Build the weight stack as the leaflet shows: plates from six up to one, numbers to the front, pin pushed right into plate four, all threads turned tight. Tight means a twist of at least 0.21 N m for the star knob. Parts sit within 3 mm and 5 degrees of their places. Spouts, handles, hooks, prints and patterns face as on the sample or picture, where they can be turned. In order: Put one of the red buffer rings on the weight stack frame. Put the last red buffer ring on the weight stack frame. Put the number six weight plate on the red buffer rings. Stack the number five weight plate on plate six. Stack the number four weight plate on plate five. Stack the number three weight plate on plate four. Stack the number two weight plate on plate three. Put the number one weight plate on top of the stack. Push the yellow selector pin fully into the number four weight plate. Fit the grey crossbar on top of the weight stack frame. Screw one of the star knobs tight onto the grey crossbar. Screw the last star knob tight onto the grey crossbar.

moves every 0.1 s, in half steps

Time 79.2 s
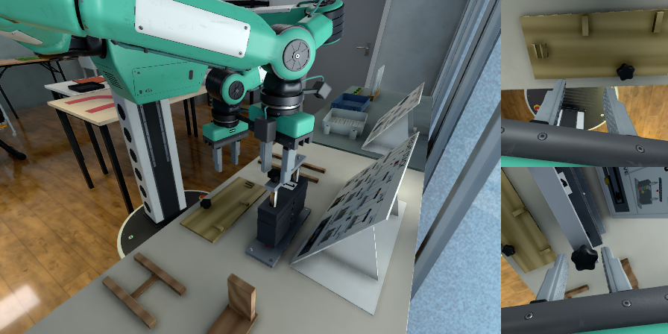C532 R516567347500600499574500433040e428489327 L487590390496600505430501428045e555503448

R499500502500380500500 L444532456493452495500
R499498502500380500500 L449530460495456496500
R499498502500382500500 L456526464497460497500
R499500502500382500500e503514499 L466520472497470497500
R499500502500382500500 L477512483497480497500
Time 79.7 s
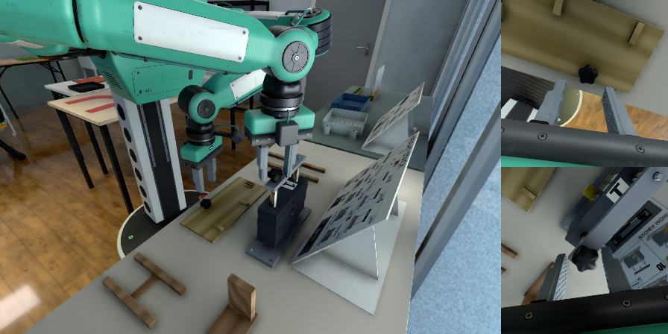C532 R516567347500600500596500527040e427493326 L475597381499600501458500409045e544509435

R499498502500382500500 L488506493499488497500
R501498503500396500483
R501498503500478500500e507502503
R499498504500568500500
R497498501498610499500
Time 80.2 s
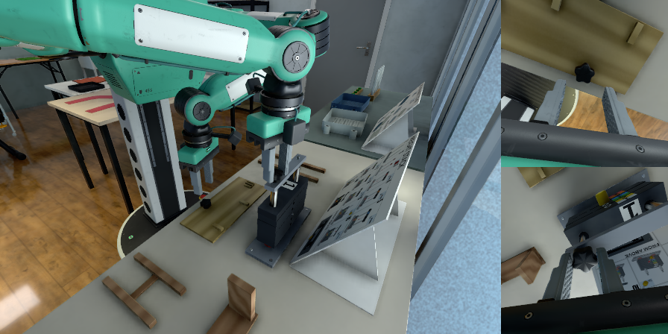C532 R517567347500600500583500555029e427494326 L474598380500600500463500407045e542510433

R497498501499618502500 L499498502
R497498501499620502500e508484507
R497498501499618502500 Le500498500
R497498501499618502500
R497498501499618502500
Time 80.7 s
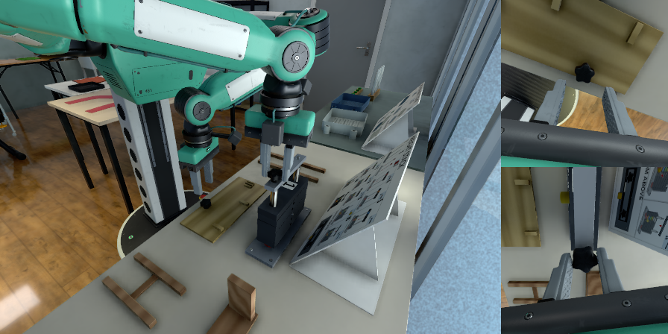C532 R516567347500600500587500451029e428490327 L474598380500600500463500407045e542509433

R497498501500616500500
R497498501500618500500
R497498501499618502500e510486508
R497498501502616501500
R497498501502614501500e508486507
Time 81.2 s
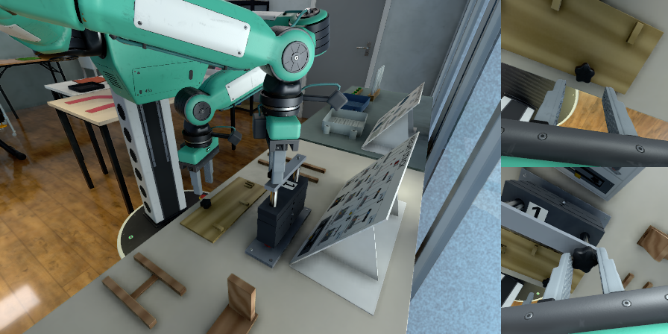C532 R516567347500600499496499400029e429486328 L474598380500600500463500407045e542509433

R497498501502616501500
R497498501500618500500
R497498501500616500500e511482511
R497498501502616501500
R497500501502616501500
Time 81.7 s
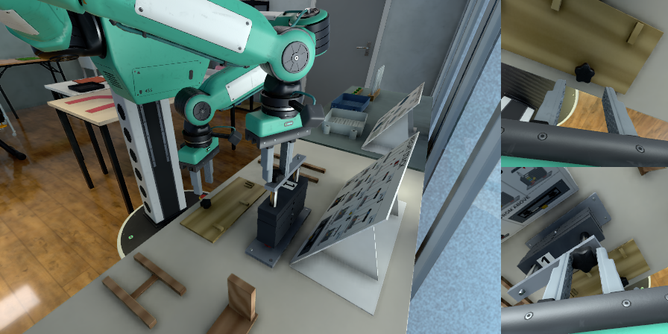C532 R516567347500600500410500457029e430481330 L474598380500600500463500407045e542509433

R497500501500618500500
R497500501500618500500e512476515
R497500501500616500500
R497500501500616500500
R497500501500616500500
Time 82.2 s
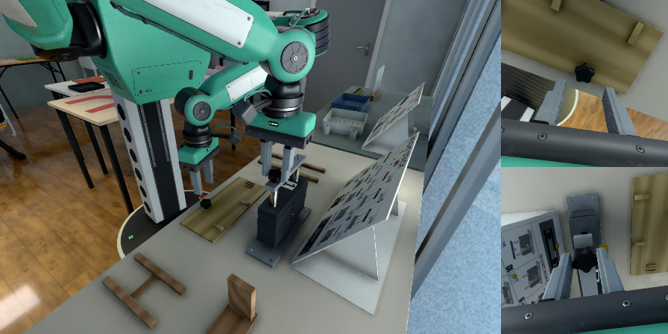C532 R517567347500600500420500561029e432474334 L474598380500600500463500407045e542509433

R497500501500610500500
R497500501500568500500
R497500501500524500500
hold
hold
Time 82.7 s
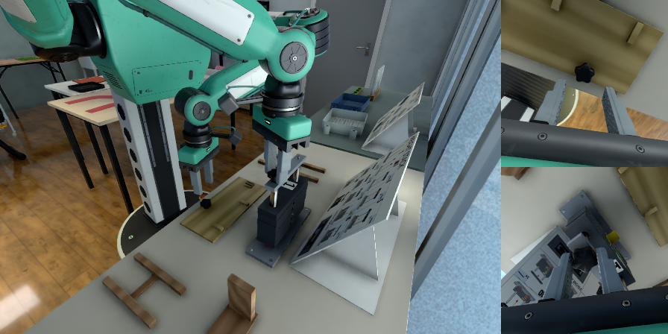C532 R517567347500600500452500588029e433471336 L474598380500600500463500407045e542509433

R497500501500450500511
R497500501500400500500
R499500502500380500500e497530486
R499498502500380500500
R500496504498382499500
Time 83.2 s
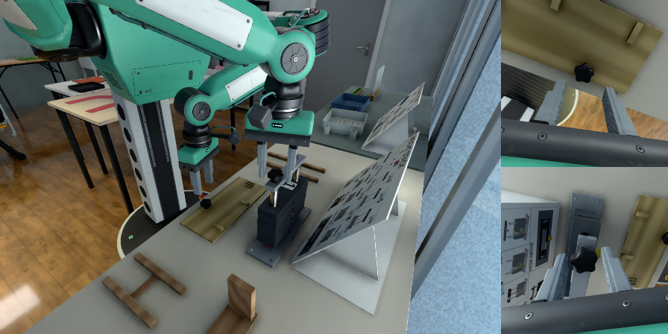C532 R516567347500600500401500514040e431476333 L474598380500600500463500407045e542509433

R499498504498382499500
R499498502500380500500
R499498502500380500500e499524491
R499498502500380500500
R499498502500380500500
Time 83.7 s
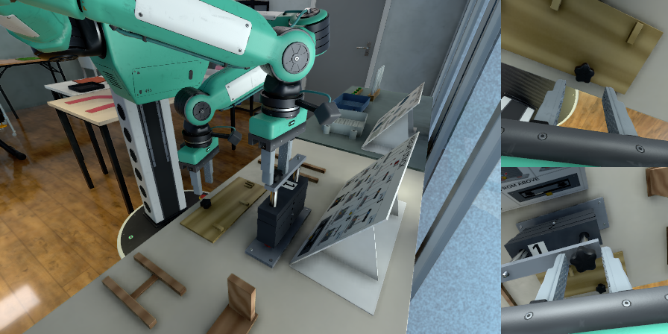C532 R516567347499600500444500417040e430483330 L474598380500600500463500407045e542509433

R499498502500380500500
R499498502498380499500e500518496
R499498502500380500500
R499498504500380500500
R499498504500380500500
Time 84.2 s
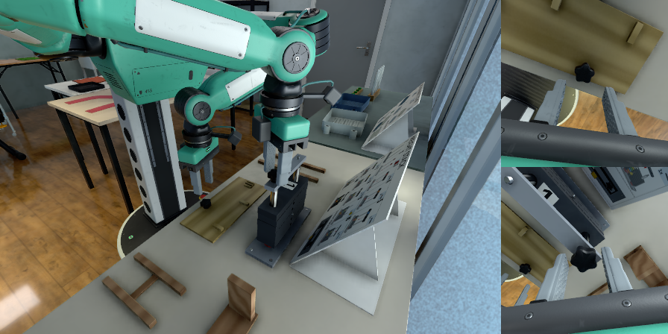C532 R516567347500600500551500414040e428488328 L474598380500600500463500407045e542509433

R499498502500380500500e503518497
R499498502500380500500
R501498503500380500500
R499498502500380500500e503514499
R499498502500382500500
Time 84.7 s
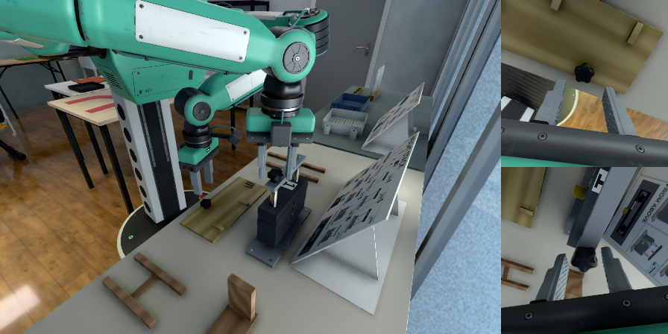C532 R516567347500600500600500509040e428492327 L474598380500600500463500407045e542509433

R499498502500382500500
R499498502500382500500
R499498502500380500500e504512500
R499498504500396500483
R500500504498480499500
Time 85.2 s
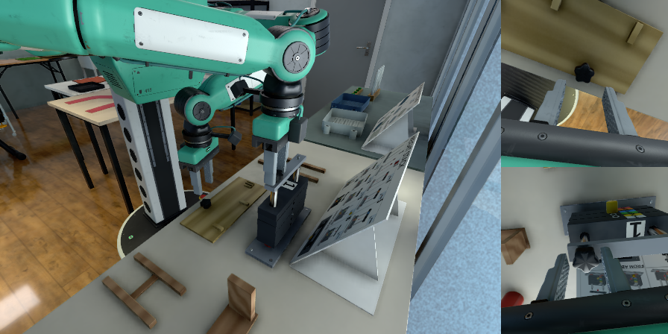C532 R516567347500600500548500588030e427495326 L474598380500600500463500407045e542509433

R501500503498572499500
R500498500500612500500e507490505
R500498500500618500500
R500498500500622500500
R500498500500620500500e509490505
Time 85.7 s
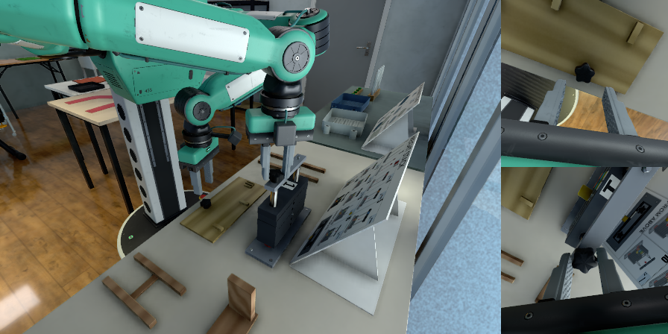C532 R516567347500600500600500503029e428493326 L474598380500600500463500407045e542509433

R498498499500620500500
R498498499500620500500
R498498499500622500500e506484507
R497498501500622500500
R497498501500620500500
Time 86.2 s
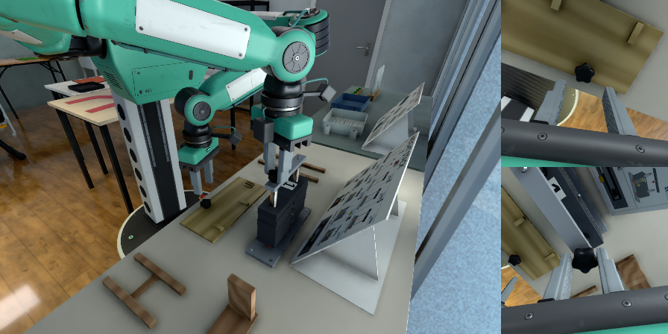C532 R517567347500600499547499411029e428489328 L474598380500600500463500407045e542509433

R497498501502620501500
R497500501502620501500e508486507
R497500501500622500500
R497500501500620500500
R497500503502620501500
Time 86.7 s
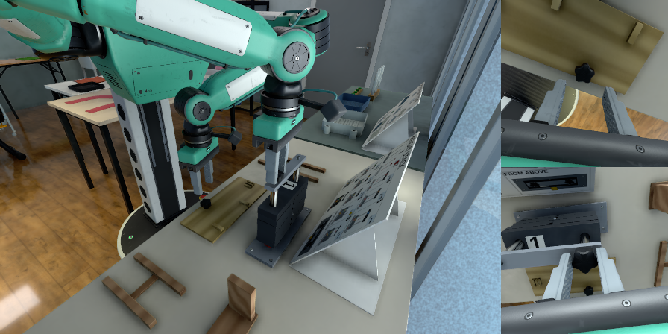C532 R517567347500600499450499413029e429484329 L474598380500600500463500407045e542509433

R497500503502620501500e509482510
R497500503500620500500 L499500502
R497500503500620500500 L499514502
R499500504500618500500 L499532502
R499500504500620500500e512478515 L497550503
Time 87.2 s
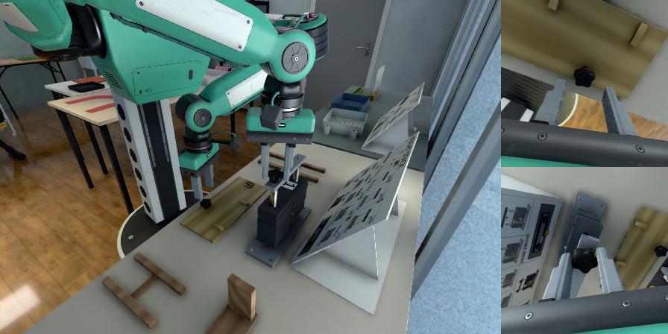C532 R516567347500600499402500519029e431478332 L474603380500600501463501407045e542511432

R499500504500620500500 L497558503
R499500504500620500500 L499550502
R499500504500610500500 L502530501
R499500504500568500500 L501514503
R499500504500524500500
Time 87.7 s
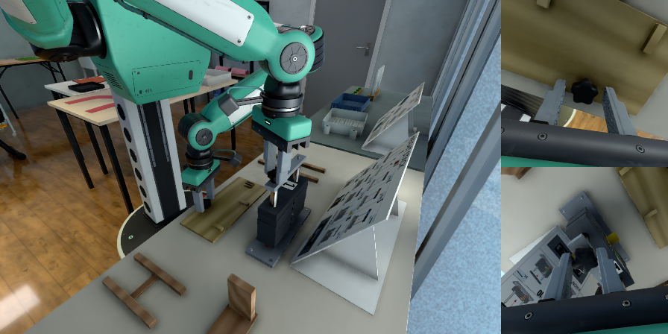C532 R516567347500600499452500587029e433472336 L474612380500600500463500407045e540518432

L499498502
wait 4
L501498503
hold
hold
hold
R499500502500450500511
